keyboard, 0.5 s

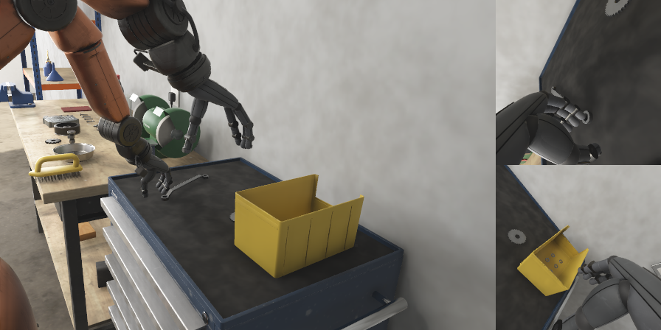R -42 189 616, 0 100 0, 84 0 54, 81, tips 13 -10 103, 18 89 104, 3 90 105, -11 90 102. L -214 421 925, -17 97 14, -70 -2 -71, 37, tips 12 -15 104, 18 -64 105, 3 -64 105, -10 -65 102. Camera 455, 2 34 94, 100 -6 0

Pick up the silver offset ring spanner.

L> a1 f10 w6
